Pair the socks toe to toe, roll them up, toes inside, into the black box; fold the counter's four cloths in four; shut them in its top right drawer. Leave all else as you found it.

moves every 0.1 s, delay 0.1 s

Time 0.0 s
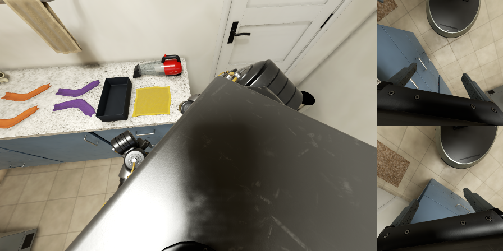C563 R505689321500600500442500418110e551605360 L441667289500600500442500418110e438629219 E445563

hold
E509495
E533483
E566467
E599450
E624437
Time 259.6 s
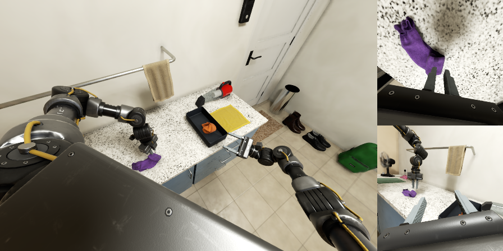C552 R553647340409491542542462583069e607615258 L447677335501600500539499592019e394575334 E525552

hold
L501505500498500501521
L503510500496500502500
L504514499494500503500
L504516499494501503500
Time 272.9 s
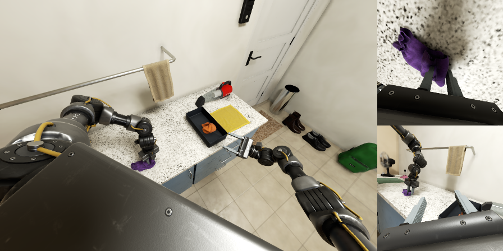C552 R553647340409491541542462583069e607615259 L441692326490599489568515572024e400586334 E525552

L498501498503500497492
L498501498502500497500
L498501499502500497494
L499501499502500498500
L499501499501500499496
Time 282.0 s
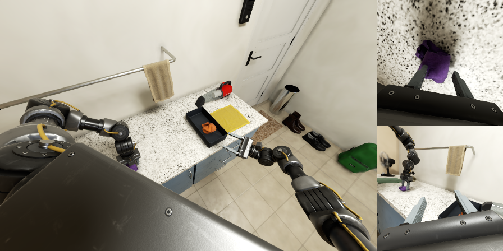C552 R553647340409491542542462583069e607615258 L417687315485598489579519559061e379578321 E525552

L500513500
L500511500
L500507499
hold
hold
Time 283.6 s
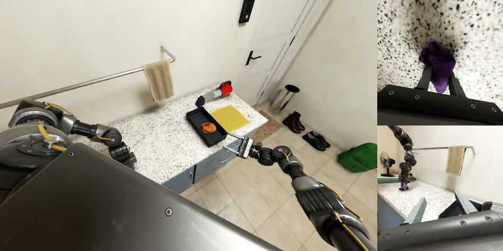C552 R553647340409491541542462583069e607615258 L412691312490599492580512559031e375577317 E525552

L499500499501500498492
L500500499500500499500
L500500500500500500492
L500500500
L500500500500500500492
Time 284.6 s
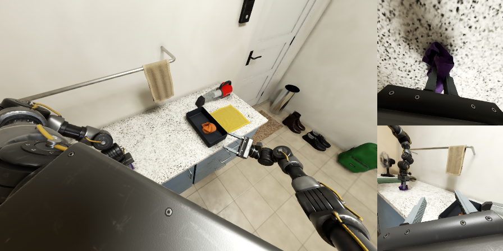C552 R553647340409491541542462583069e607615258 L411688311500600500580500559015e369570310 E525552

L500484500507500490500
L500482501507500491500
L501480501505500493500
L502479502504500495500
L502480502503500496500
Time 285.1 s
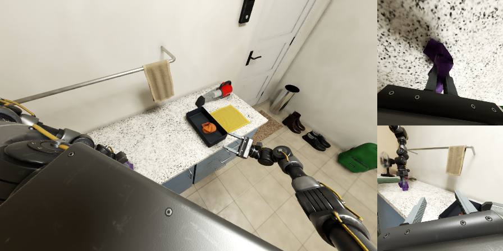C552 R553647340409491541542462583069e607615258 L411679312513599510579483558015e363561304 E525552

L502481501502500496500
L502482501502500496500
L502484501502500497500
L502485501502500497500
L502487501502500498500
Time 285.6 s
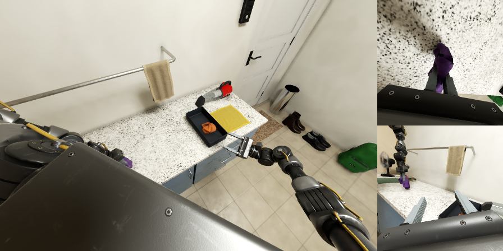C552 R553647340409491542542462583069e607615258 L412670312519597514578476558015e360552300 E525552

L501492500
L500497500501500499500
hold
hold
hold
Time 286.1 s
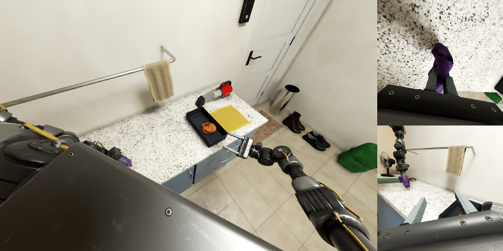C552 R553647340409491542542462583069e607615258 L413667312521596516578474557015e359549298 E525552

hold
hold
hold
hold
hold
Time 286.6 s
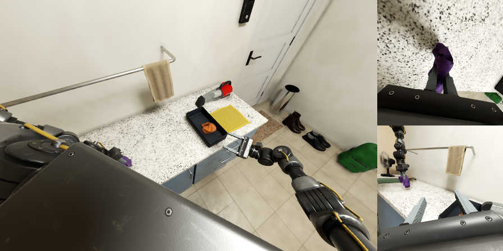C552 R553647340409491542542462583069e607615258 L412667312521596516578474557015e359549298 E525552

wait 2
L510492507500497500500
L519483513500494500500
L523479516500493500500
L524479517500493500500
L525478518500493500500
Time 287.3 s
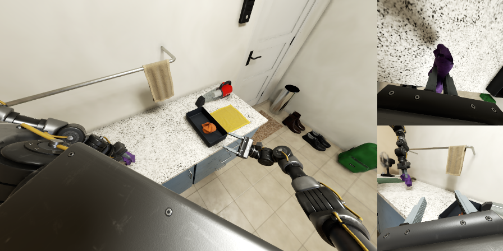C552 R553647340409491542542462583069e607615258 L420660318520596517573474563015e360549299 E525552

L526478517500492500500
L526477518500492500500
L528476520500492500500
L529478521499490500500
L531480523500488500500
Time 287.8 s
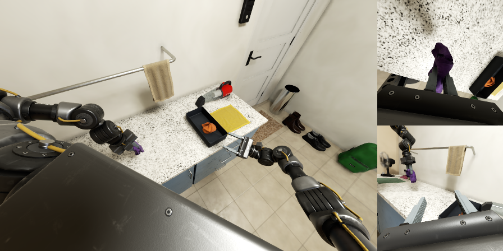C552 R553647340409491542542462583069e607615258 L434648328518596520563473573015e364555307 E525552

L532485526500487500500e534520541
L534489528500485500500e541517545
L536491529499483500500e546507547
L537491529499483500500e550498545
L538490530500483500500e552486543
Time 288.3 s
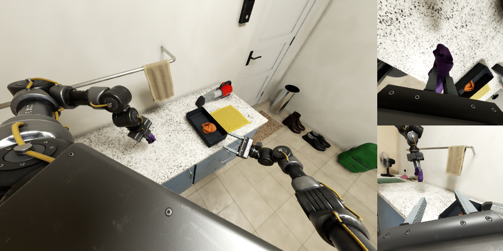C552 R553647340409491542542462583069e607615258 L451641342513596523542474587014e381564328 E525552

L538490529500482500500e552478539
L538490530500482500500e553473534
L538490531500482499500e552471527
L538490530500482499500e552469522
L537489530500482499500e554467518
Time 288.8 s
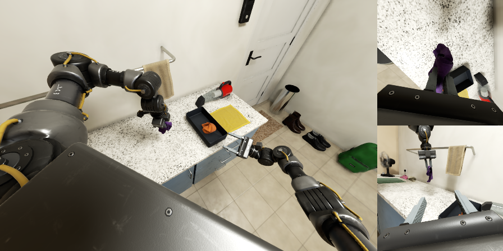C552 R553647340409491542542462583069e607615258 L471636358505597526512474596014e409552347 E525552

L537490530500483499500e554467513
L536491529500484499500e551473508
Re502501498 L536494531500485500500e548487506
L536498532500487500500e545498504
L535501531500488500500
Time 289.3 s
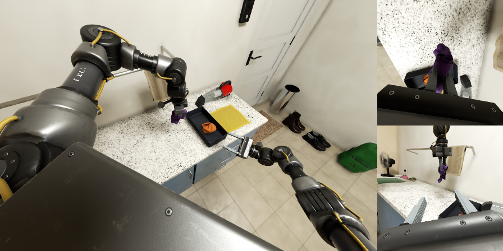C552 R553647340409491541542462583069e607615258 L493632377497597525482475595014e441538354 E525552

L533502530500489500500
L532501529501490500500
L531501527501490501500
L530501526500490501500
L529500526500490500500
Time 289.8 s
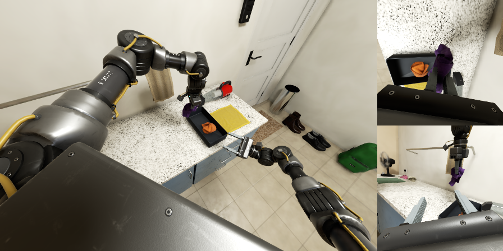C552 R553647340409491542542462583069e607615258 L508632391492597524466474590014e460541353 E525552

L527501524501491500500
L524502523501492500500
L518502517500494500500
L513502512500495501500e542512479
L510502510500496501500e540515477
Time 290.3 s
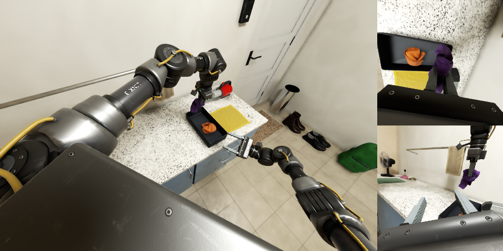C552 R553647340409491542542462583069e607615258 L520633402488597522453475585014e485548346 E525552

L510501510501496500500e538524475
L509499507e528523480
L506498504
hold
hold
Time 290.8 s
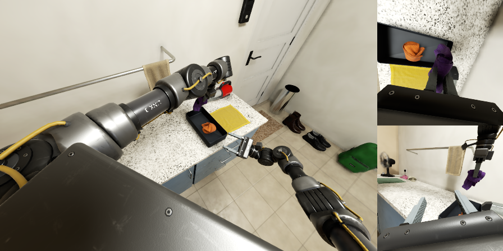C552 R553647340409491542542462583069e607615258 L524633406487597522450474582014e501557336 E525552

hold
hold
hold
L501500499
hold
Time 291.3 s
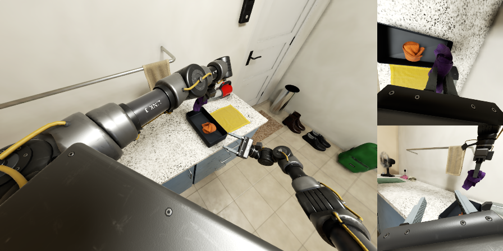C552 R553647340409491542542462583069e607615258 L525633406487597522450474582014e502557336 E525552

hold
hold
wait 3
R500504500e500504500 L500504499e500504500
R500511500e500511500 L499510499e500511500
R500518500e500519500 L499518500e500519500
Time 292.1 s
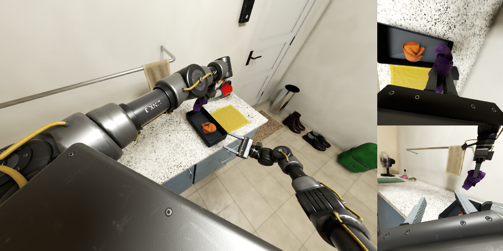C552 R553647340409491542542462583069e607614258 L525633406487597522450474583014e502556336 E525552

R500524500e499521501 L500524501e500523500
R500528500e497519505 L501528500e500526499
R500526500e498519504 L501526500e501524499
R500520500e500521501 L500521500e500521500
R500520500e500522500 L500519500e500521500
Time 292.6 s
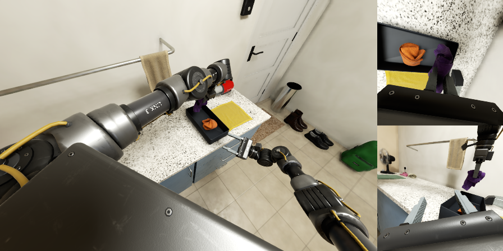C552 R553649339409491542542462583069e606613259 L525635406487597522450474583014e502557336 E525552

R500522500e500523499 L500520500e500522500
R500522500e500523499 L500521500e500522500
R500522500e500523499 L500522500e500522500
R500520500e501523498 L499520500e500521500
R500515500e502523495 L499515500e500517500
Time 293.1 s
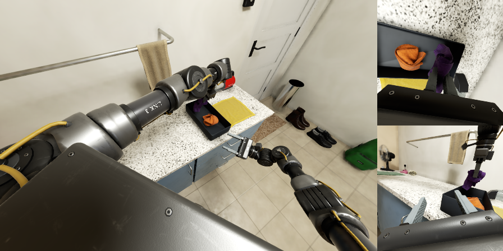C552 R553649340409491541542462583069e606613259 L525635406487597522450474583014e502557336 E525552

R500507500e502515496 L500507500
Re501505498
hold
hold
hold
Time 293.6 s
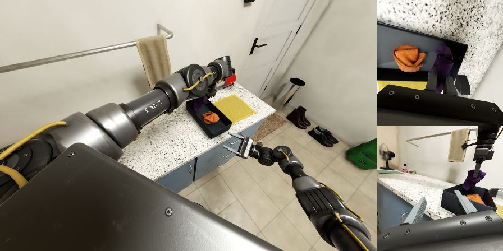C552 R553647340409491542542462583069e607615258 L525633406487597522450474582014e502557336 E525552

hold
hold
hold
hold
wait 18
L499509499501499497500e489497508
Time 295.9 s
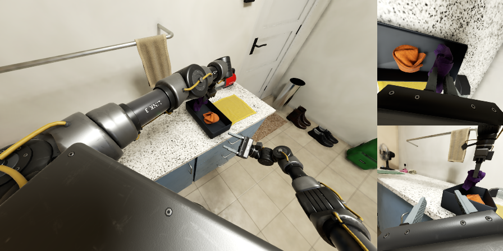C552 R553647340409491542542462583069e607615258 L525633406487597522450474583014e502557336 E525552

L501513498503499495500
R499500500 L502512500504499494500
L504510501504500493500
L505513500505500492500
L505515499505500491500
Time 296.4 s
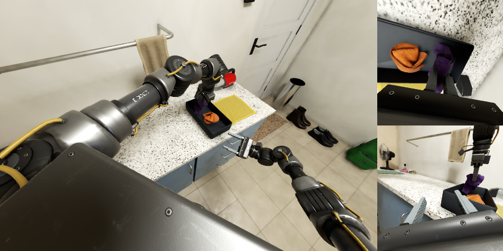C552 R553647340409491542542462583069e607615258 L526639405494596527447474581014e490555343 E525552

L502518500
L499519503501500498500
L497519506503499501500
L495517509506498503500
L493515511507498504500
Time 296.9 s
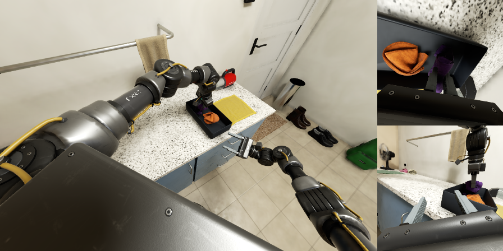C552 R553647340409491542542462583069e607615258 L526648407501594533445473579014e483560347 E525552

L491513514509498505500
L491511514510498506500
L492510513510497506500
L493508512510497505500
L494507511510498505500
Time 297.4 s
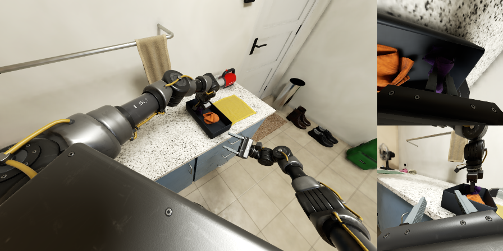C552 R553647340409491542542462583069e607615258 L522655413491588546446457572014e489568342 E525552

L493507511509498505500
L495506509508498505500
L496504505
L499501502
L499499501501500500500
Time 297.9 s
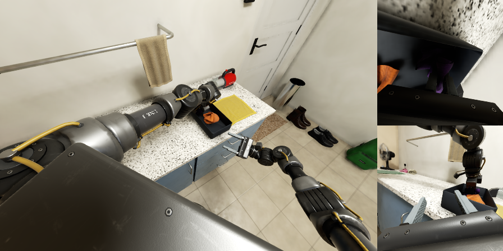C552 R553647340409491542542462583069e607615258 L519658418483580557448443563014e495576336 E525552

hold
hold
hold
hold
hold
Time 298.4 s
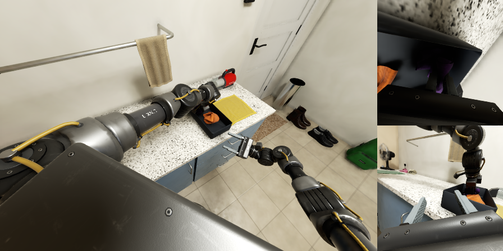C552 R553647340409491542542462583069e607615258 L519658418483580558448443563014e495576336 E525552

L500500499500500500520
L501500499
L501500499
L501500498
L501500498
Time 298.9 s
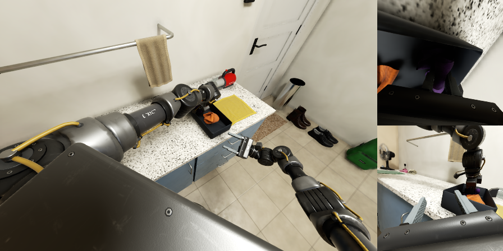C552 R553647340409491542542462583069e607615258 L519658418483580558448443563031e495576336 E525552

hold
hold
hold
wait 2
L502495495
L503490490
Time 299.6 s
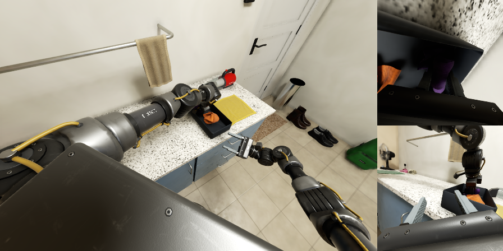C552 R553647340409491542542462583069e607615258 L519658417483580558448443563034e495576337 E525552

L503486488
L504484486
L505482486498500499500
L504480485497501499500
L503479485496501498500
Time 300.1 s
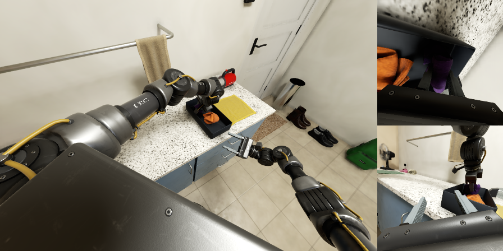C552 R553647340409491541542462583069e607615258 L522650411483580557448444564034e488565343 E525552

L504478485495501497500
L504477487493501496500
L503478489491501495500
L503479490491502495500
L503481491491502495500
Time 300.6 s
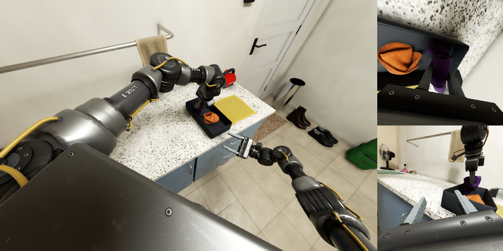C552 R553647340409491541542462583069e607615258 L524638404491587548446455571034e480554348 E525552

L502482492492501496500
L502484493493501496500e493487503
L501491496e496491502
hold
hold
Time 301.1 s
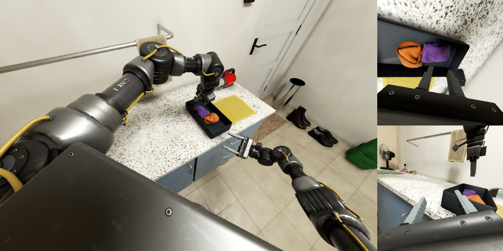C552 R553647340409491542542462583069e607615258 L525631400497592539445466576034e475547350 E525552

hold
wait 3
L499505505498502498536
L497510511496504496500
L494513515495506494500
L494514516494506493500
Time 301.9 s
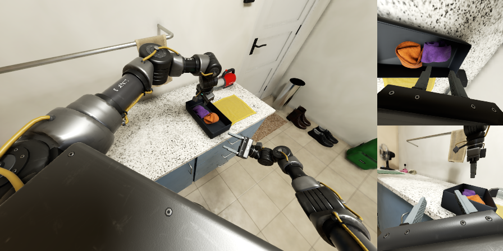C552 R553647340409491542542462583069e607615259 L524633403501593536446470579050e473549351 E525552

L494516517493507492500
L495517518493507492500
L495516518494507492500
L495515517494506493500
L494514515495505494500
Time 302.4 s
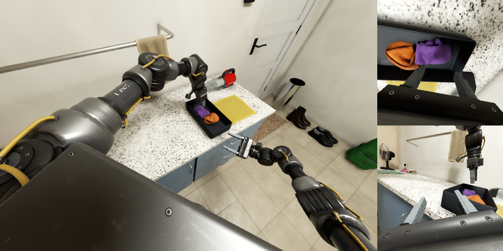C552 R553647340409491542542462583069e607615258 L522642412517596523454487588070e471556351 E525552

L497511512496505494500e525520489
L499505507e517513492
L500500503500501499500e507505496
hold
hold
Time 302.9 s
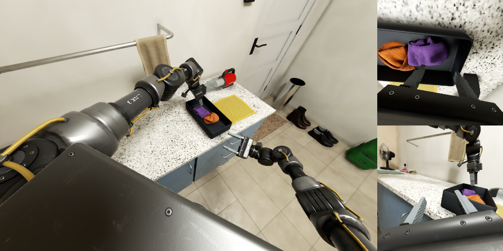C552 R553647340409491542542462583069e607615258 L520646417526595516459496591070e480564347 E525552

L502500495499498500492
L505499489498496501500
L507498486498495501500
L506498485498495501500
L506498485497495501492
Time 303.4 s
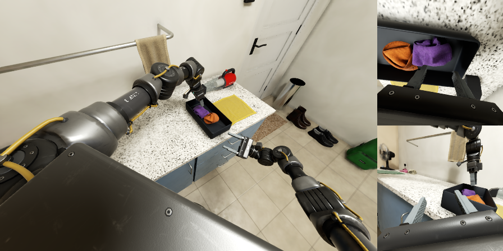C552 R553647340409491542542462583069e607615258 L522646413525596516455497589062e477562348 E525552

L507498484497494502500
L508498483497494502492
L508497481497494501500
L508497480497493501496
L508498480497493502500
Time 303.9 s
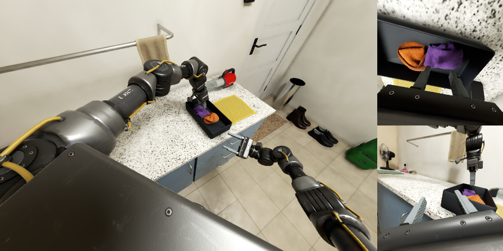C552 R553647340409491542542462583069e607615258 L526645405521597513446500584046e473560350 E525552

L509502480497493502500
L510505480497494501500
L510508480497494501500
L509510481497494501500
L509510481498494500500
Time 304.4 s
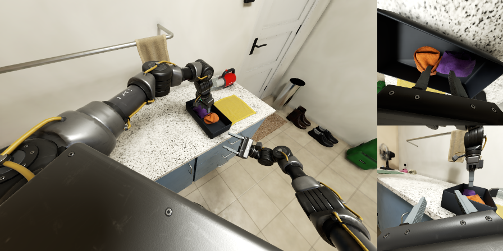C552 R553647340409491542542462583069e607615258 L530646394516598511436502576042e474561350 E525552

L509510483498494500500
L507512487499496501500
L506515492499497501500
L504516498
L503517501
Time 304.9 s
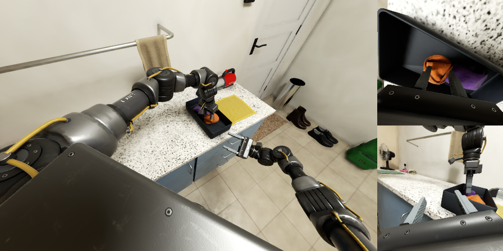C552 R553647340409491542542462583069e607615258 L535653387514599509429504570042e477566348 E525552

L503516502
L502515501
L502515501
L502513502
L501508501
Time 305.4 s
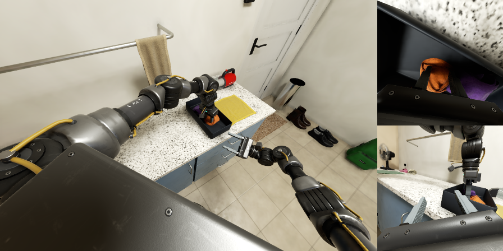C552 R553647340409491542542462583069e607615258 L536661387514599509429504570042e483571344 E525552

hold
hold
hold
L500502500500500500492
hold
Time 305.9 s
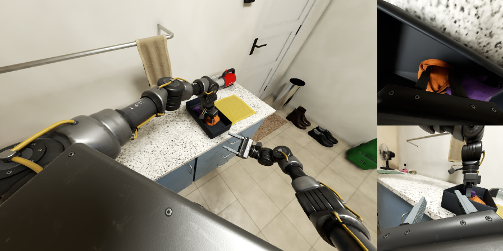C552 R553647340409491542542462583069e607615258 L537663388515599509429504570042e484572343 E525552

L500502499
hold
L499502500500500500492
hold
L499502500500500500492
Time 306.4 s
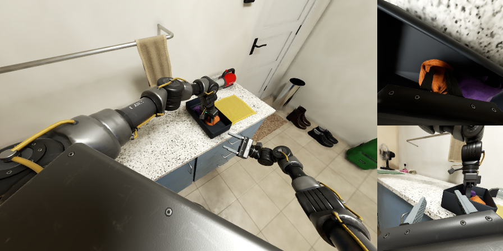C552 R553647340409491542542462583069e607615259 L537663387515598509429504570027e484573344 E525552

hold
L499501500500500501492
hold
L499502500500500500495
L499502501
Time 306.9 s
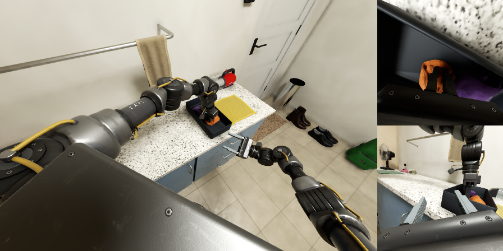C552 R553647340409491542542462583069e607615258 L537663387515598509429504570013e484572344 E525552

L499501501500500500497
hold
hold
hold
L499501499500499501497
hold
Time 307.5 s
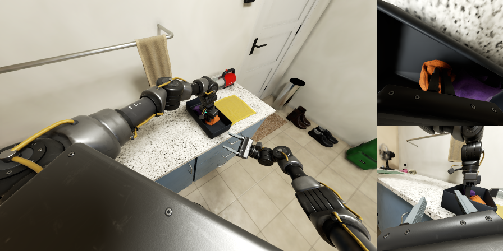C552 R553647340409491542542462583069e607615258 L537663388515598509429504570007e483573344 E525552

L500501500500500500500
L500501500
hold
L500501499
hold
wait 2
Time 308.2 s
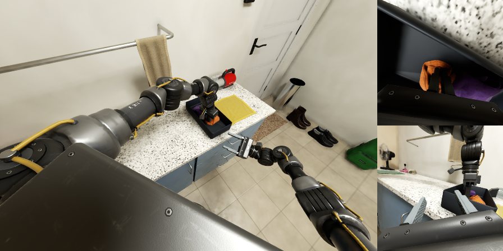C552 R553647340409491542542462583069e607615258 L537663387515598509429504570007e483572344 E525552

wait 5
L500492499499501501500
L500482498
L500476497499502502500
L499474497500502502500
L499472496500503502500
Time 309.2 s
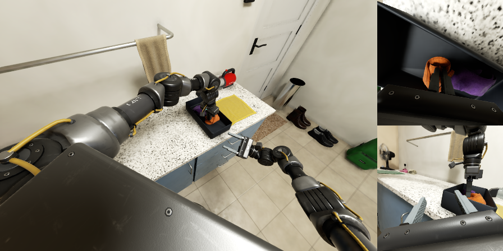C552 R553647340409491542542462583069e607615258 L537655386513599508430503572007e482569345 E525552

L499471497499503502500
L497469496499505502500
L496467495500507502500e491473507
L495465494500508502500e491465507
L494465494499508502500e493464504
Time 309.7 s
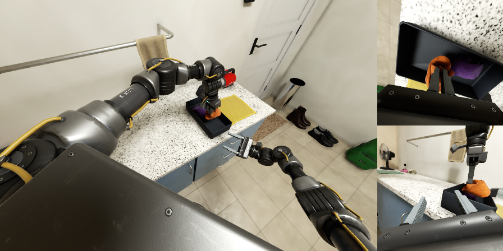C552 R553647340409491541542462583069e607615258 L535639384511599507437501577007e478558348 E525552

Re500500500 L493466493499508502500e491465504
L491469493500508501500e487464503
L487473491501509500500e481467504
L482479489501509500500
L481482489501509500500
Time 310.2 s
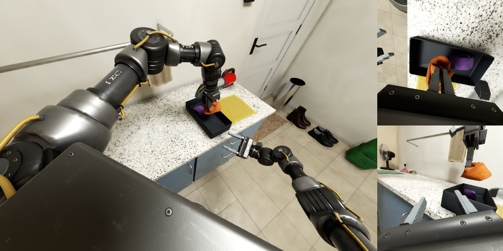C552 R553647340409491541542462583069e607615258 L530623380510599506449499586006e471539351 E525552

L482484490501509499500
L484485490501509499500
L487487491501507500500e480487501
L492491494501504500500e491487499
Le498493499
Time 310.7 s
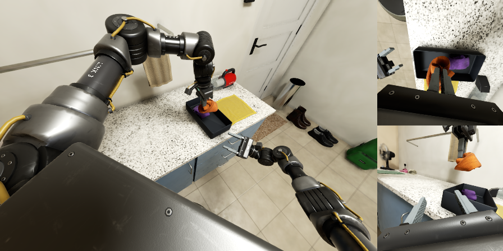C552 R553647340409491542542462583069e607615258 L522615375512599508462497593006e458532353 E525552

hold
hold
hold
L500500500500501500500
hold
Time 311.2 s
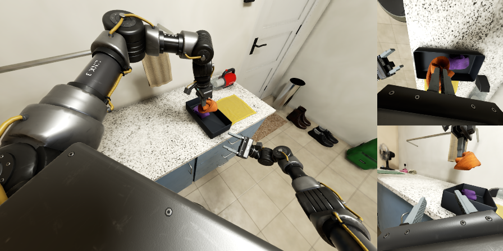C552 R553647340409491542542462583069e607615258 L522615375512599507463497593006e457530352 E525552

hold
hold
hold
hold
hold
